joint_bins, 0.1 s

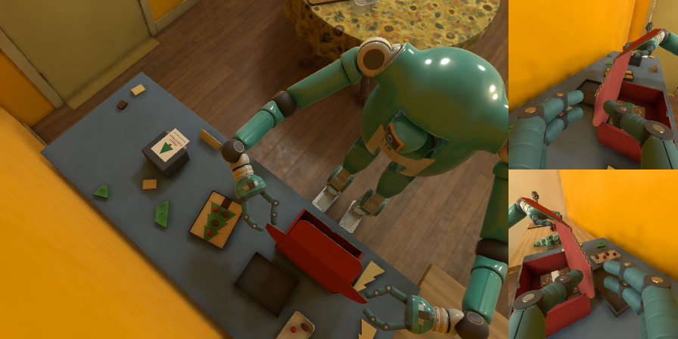R joints 47 38 -3 75 103 -68 31, 620 -182 174, 40 89 -23, 91 -41 -2, 25, tips 0 -21 146, 12 21 146, -12 21 147. L joints 45 35 0 82 95 -67 37, 612 166 178, 43 -87 -25, -90 -44 0, 25, tips 0 21 145, 12 -20 147, -12 -20 146. Torso joints 474. Base. Camera 832 -87 1093, -32 -23 -92, -64 77 3

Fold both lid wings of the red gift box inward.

128 127 127 130 127 129 129 34 128 130 128 128 127 128 128 126 128 129 127 126 129 126 130 130 33 128 127 128 128 130 128 128 129 128 128 128 128 128
